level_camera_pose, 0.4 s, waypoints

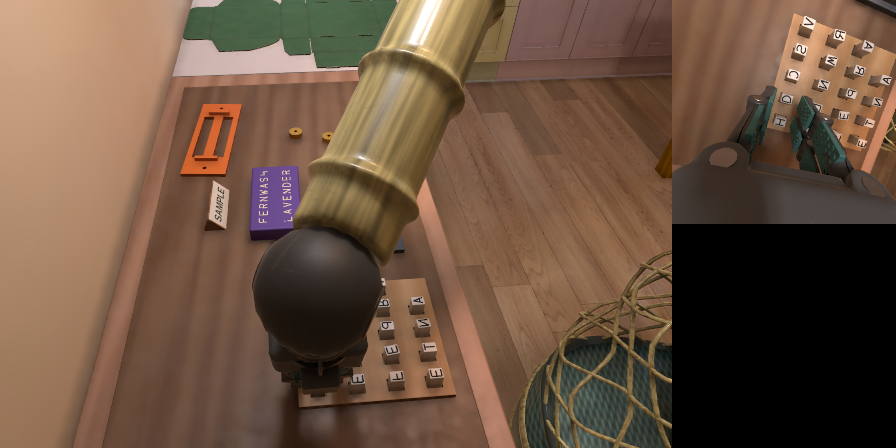R -17 496 299, -3 94 34, 100 0 10, 30. Camera 555, 1 70 71, 100 -1 0
R496624325497594534600500510030

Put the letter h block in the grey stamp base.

R496626325497594534600500510030
